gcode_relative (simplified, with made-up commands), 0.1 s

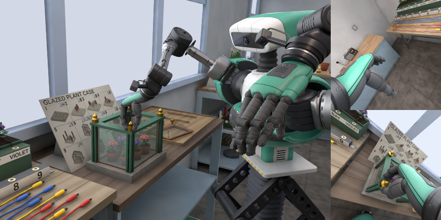R 481 -76 208, 1 0 -100, 69 -72 1, 16, tips 15 30 124, 24 60 126, 7 62 125, -10 43 55, -22 42 51. L 300 484 372, 0 1 -100, -91 -42 0, 96, tips 15 12 123, 21 -106 124, 4 -106 125, -13 -107 122, -28 -104 102. Base. Camera 562 937 550, -19 -95 -26, -98 18 5

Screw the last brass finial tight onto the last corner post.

T1 G91 G1 X0.1 Y0.1 Z-0.4 A-0.1 B0.2 C0.2 S1.1
T1 M100 (thumb) -1.1 -5.9 3.5
T1 M100 (index) 0.6 3.3 1.9
T1 M100 (middle) 0.0 3.0 1.9
